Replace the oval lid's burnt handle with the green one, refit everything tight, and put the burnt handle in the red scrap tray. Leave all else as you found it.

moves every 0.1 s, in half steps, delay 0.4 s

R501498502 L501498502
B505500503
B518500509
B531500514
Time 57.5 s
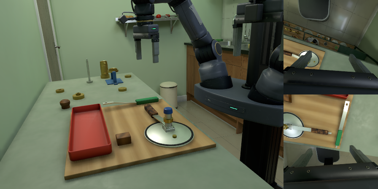C518 R503532457500600500449500586110e541466525 L572523386500600500551500414110e642459420

B536501516
B530501514
B515500508
hold
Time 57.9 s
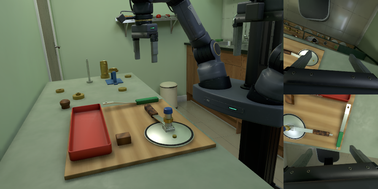C518 R500532453500600500448500585110e538466522 L570523383500600500553500415110e640459418

hold
hold
hold
hold
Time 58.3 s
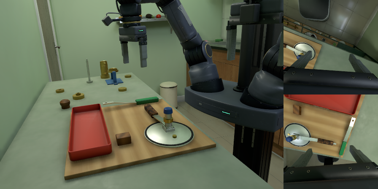C518 R491533442501600501445500583110e527466513 L564524374501600501555500417110e633459413

hold
hold
hold
hold
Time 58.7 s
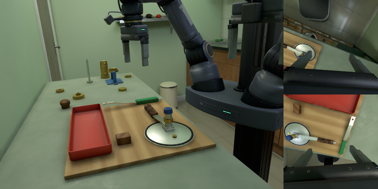C518 R493532443500600500445500583110e528466513 L565523375500600500555500417110e633459413

R507506493494490499460 L486506508500512500460
R514516482486478498460 L468514518500526500460
R522526472478466496460 L447522526500540500460
R529532464473458497500 L435528532500552500460
R531534461470454499460 L430530533500556500465
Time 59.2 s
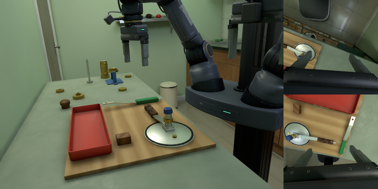C518 R492532443500600500445500583110e528466513 L565523375500600500555500417110e633459413

R531532458468454501460 L430530533498556501500
R531532461468454503460 L431530535498556501500
R531534461467454506460 L428532537501558502500
R529534462467456509460 L430532533501556502500
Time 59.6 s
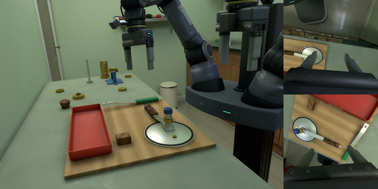C518 R497538437504599486427513567090e526467516 L554528380501600500529500404073e626460410

R527538463467458512467 L430532533500556500500
R524538468465460513500 L432532532500554500500
R523542471465458516500 L433540534498556501500
R518546477464460519500 L444550528500556503500
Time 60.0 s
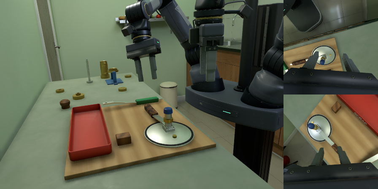C518 R503545427510593465408523533033e522469519 L538535387500600500486500401070e613463406

R514546482464464519500 L455558523501554502500
R509538489470472517500 L472554513500544500500
R506526495479482512500 L487540507500530500500
R504510499490490507500 L500518503500514503500
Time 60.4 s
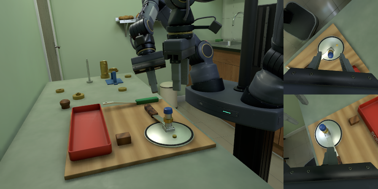C518 R508554420516583446401517497000e515474522 L523543394501600500446500416052e599468403

R503502500497496502500
L503498500500500500500
hold
hold
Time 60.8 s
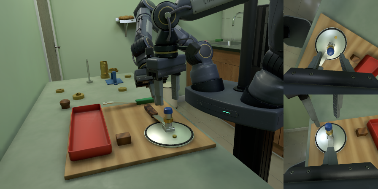C518 R510562417519573434403503475000e505484526 L516553397501600500423501436052e591474400

hold
hold
L504498502
R504498502 L504496502
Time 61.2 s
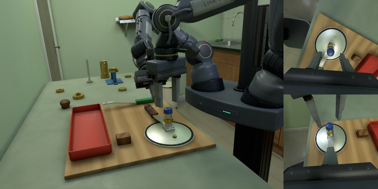C518 R510563417519571432404500473000e504485526 L516555397500600500420500440052e591474400

hold
L503498500
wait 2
R508510480 L501516502500500500488
R511522460 L501534502
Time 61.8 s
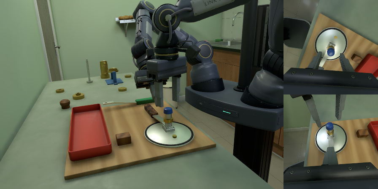C518 R511563417519571432404500473000e504485526 L516555398500600500420500439052e591474400

R512534459 L500544500
R509538471 L501540502
R505530486 L501526502
R502520496 L501510502
R501516502
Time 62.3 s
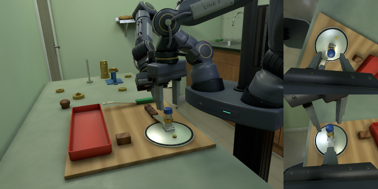C518 R512566412520571432404500473000e503487521 L516559398500600500420500439052e590475399

R502520503 L503500500
R502522503 L502500499500500500460
hold
hold
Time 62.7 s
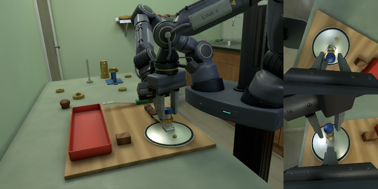C518 R512572408519571432404500473000e502490516 L516565398500600500420500439040e588476398

hold
hold
hold
hold
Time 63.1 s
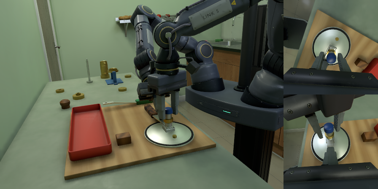C518 R512572408519570431404499473000e501491516 L516565398500600500420500439040e588477398

hold
L503492500
L503484500
L503478500
L501476502
L500480500
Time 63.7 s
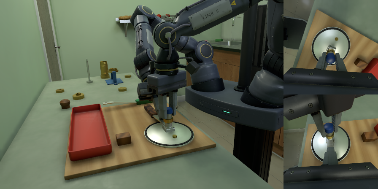C518 R512572408519570431404500473000e501491516 L516565398500600500420500439026e588477398

L500482500
L501482502
L501482502
L502488499
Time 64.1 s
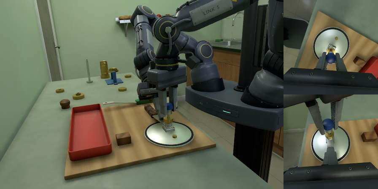C518 R512572408519570431404500473000e501491516 L516561398500600500420500439026e589476399

L502494499
hold
hold
hold
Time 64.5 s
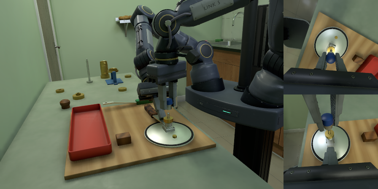C518 R512572408519570431404500473000e501491516 L516558398500600500420500439026e590475399

hold
hold
L499500498
hold
L502500499
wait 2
R502506503 L490498503500510500500
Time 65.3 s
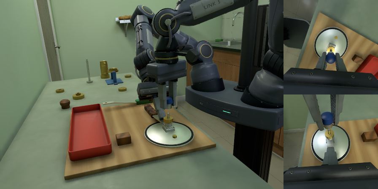C518 R512572408519570431404500473000e501491516 L516557398500600500420500439026e590475399

R502492506506500501540 L474496504500524500500
R496478525512500503540 L461494508500538500500
R490468547522500506540 L453494510498546501500
R485480565530500508540 L448498510500550503500
R481496573534500510540 L444502511501552502500
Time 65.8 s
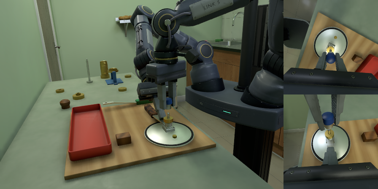C518 R512572408519570431404500473000e501491516 L515557397500600500419500442026e589475399

R479504577534500510538 L445510510500552500500
R480504574534500510500 L450518509498552501500
R485502561529500509500 L451526508498552501500
R491502539519498506500 L456530507500550500500
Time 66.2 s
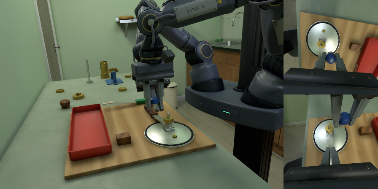C518 R510567417517580443404500473012e508481519 L504557399500600500404500471026e581481399

R496502522 L456534507501552502500
R500500507503500500500 L459536508500550503500
L463540507498542501500
L469542505500530500500
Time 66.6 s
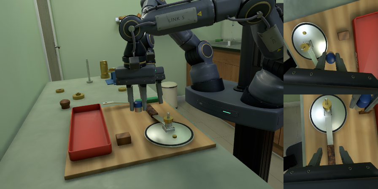C518 R506568431511592461404500473050e515474520 L494560401500600500400500506026e570490401

L478540504500516500500
L491532501
L498526501
L503522500
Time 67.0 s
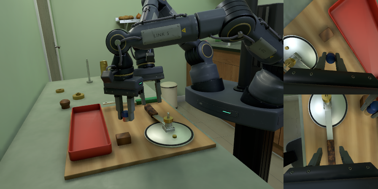C518 R505568435510594467404501472050e516474520 L484568402500600500410500543026e561501404

L503514500
L503506500501500502518
hold
hold
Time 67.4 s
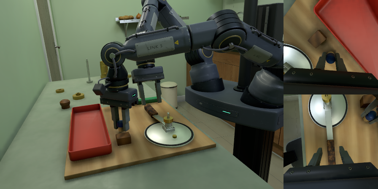C518 R505568435510594467404501472050e516474520 L480577403500600500414500552026e557507405

hold
hold
hold
hold
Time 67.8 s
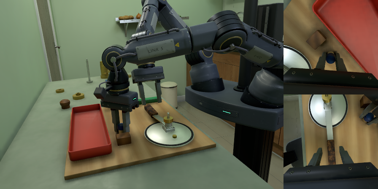C518 R505568435510594467404501472050e516474520 L480578403500600500414500552026e557507404

hold
hold
hold
hold
hold
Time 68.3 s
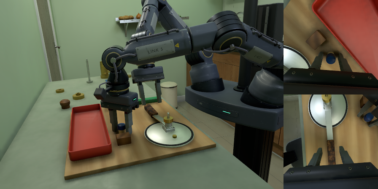C518 R505568435510594467404501472050e516474520 L480579403500600500414500552044e557507404

R503516500500500500492 L503478500500500500503
R503532500 L506458501500502500500
R503540500e481520487 L519438499500510500500
R503536500e482518488 L539428496500518500500
R503522500e489512491 L560436491500522500500
R503512500501502502460e495506494 L576450489500526500500
R502504499501502502460e496504495 L583464489500526500500
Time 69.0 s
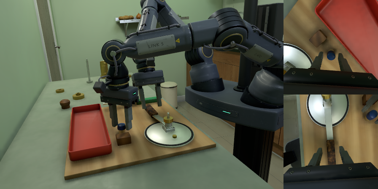C518 R505573435510594467404501472050e514475519 L480573403500600500415500553044e558506405

R502500499500500500472e499502498 L588474488500526500500e575456460
L588486488500526500500
L587496487500526497500
L566506492500520497500
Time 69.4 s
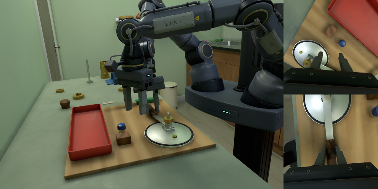C518 R505578435510594468404500473028e512478517 L492561401500600500424500566047e570492399

L541512495500514500500
L519508499500508500500
hold
L500500500
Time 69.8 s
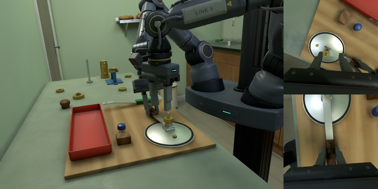C518 R505578435509594468404500473025e512478517 L512558398500600500441500580047e587483392

hold
hold
hold
L503514500500516500491
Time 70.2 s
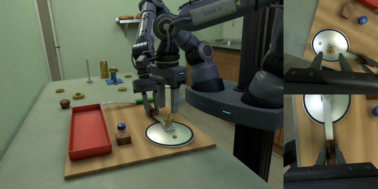C518 R505578435509594468404500473025e512478517 L516560398500600500445500583047e592481390

L503530500500530500500
L503536500500536500500
L503534500500534500500
L503524500500522500500
L500512500
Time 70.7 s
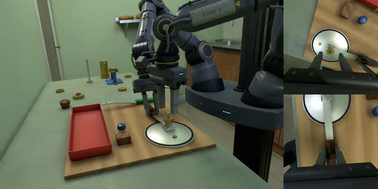C518 R505578435509594468404500473025e512478517 L516560398500600500446500584047e591482390

hold
hold
L503498500500500500462
hold
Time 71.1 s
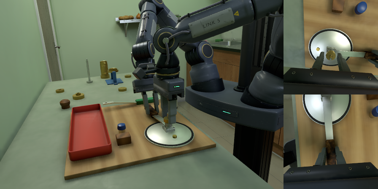C518 R505578435509594468404500473025e512478517 L516568397500600500469500595038e590486387

hold
L501498502
hold
hold
hold
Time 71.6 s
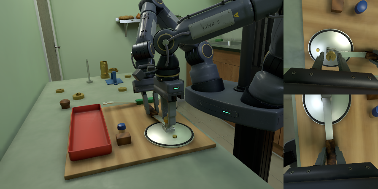C518 R505578435509594468404500473025e512478517 L516569397500600500470500595035e590486387

hold
L501498502500476500500
L501498502500450500500
L501498502500424500500
L501498502500402500500
L501498502500392500500
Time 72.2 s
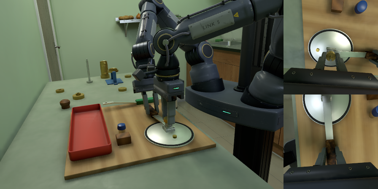C518 R505578435509594468404500473025e512478517 L516569397500600500470500595027e590486387

L501498502500390500500
L503498500500392500500
L503498500498390501500
R501498502 L503498500498392501500
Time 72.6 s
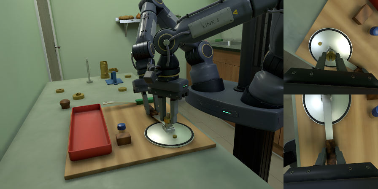C518 R505578435509594468404500473025e512478517 L516569397500600500418500558027e589483390

L503498500500390500500
L501498502500392500500
L501498502500390500500
L501498502500390500500
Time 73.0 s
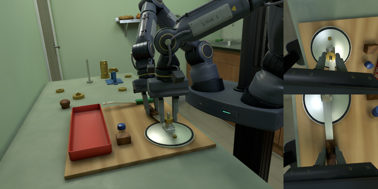C518 R505578435510594468404501473025e512478517 L516569397500600500401500489027e588479395

L501498502500388500500
L501498502500390500500
L501498502500392500500
L503498500500390500500
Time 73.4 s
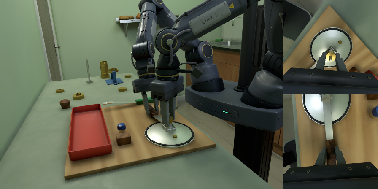C518 R505578435510594468404501473025e512478517 L516569397500600500451500413027e587476401

L503498500500392500500
L501498502500390500500
L501498502500388500500
L501498502500390500500e489496523
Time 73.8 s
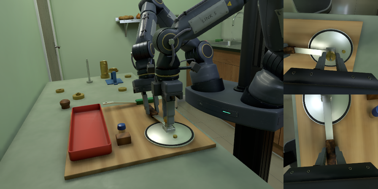C518 R505578435510594468404501473025e512478517 L516569397500600500522500402027e585473407

L503498500500390500500
L503498500500390500500
L503498500500390500500
L503498500500390500500
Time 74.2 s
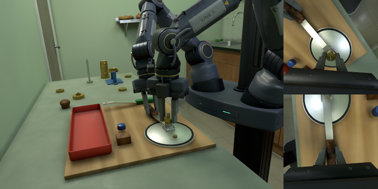C518 R505578435510594468404501473025e512478517 L516569397500600500586500450027e583472413

L503498500500390500500
L501498502500390500500
L501498502500390500500
L503498500500392500500
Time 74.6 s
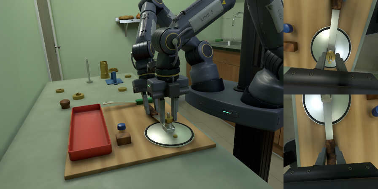C518 R505578435510594468404501473025e512478517 L516569397500600500595500530027e580471420

L503498500500392500500
L503498500500390500500
L503498500500398500510e470518554
L501498502500436500500
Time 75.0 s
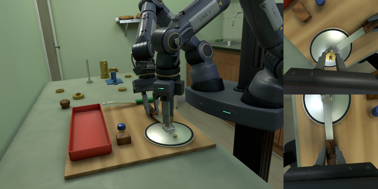C518 R505578435510594468404501473025e512478517 L516569397500600500531500595027e577471427

L501498502500476500500
hold
hold
hold
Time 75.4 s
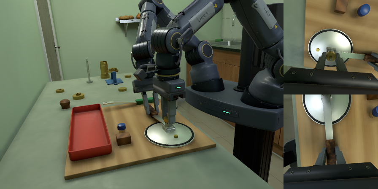C518 R505578435510594468404501473025e512478517 L516569397500600500463500593027e573472437

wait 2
L503498500500548500500e494504505
L503498500500596500500
L501498502500614500500
L502498499500616500500
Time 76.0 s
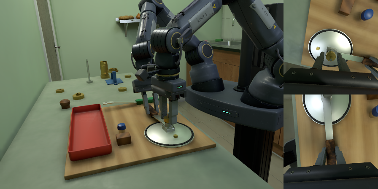C518 R505578435510594468404501473025e512478517 L516569397500600500453500588037e572473439

L503498500500614500500
L503498500500614500500
L501498502500612500500
L501500502500614500500
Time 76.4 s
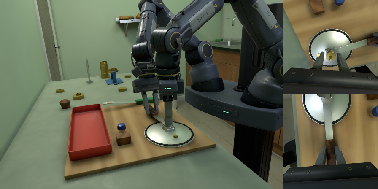C518 R505578435510594468404501473025e512478517 L516569398500600500508500600037e573472436

L502498499501614502500
L503498500500614500500
L501498502500612500500
L501500502500612500500
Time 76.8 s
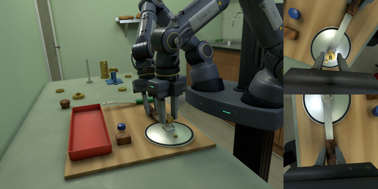C518 R505578435510594468404501473025e512478517 L516569398500600500587500550037e577471428

L503500500500614500500
L503498500500612500500
L503498500500614500500
L501498502500614500500
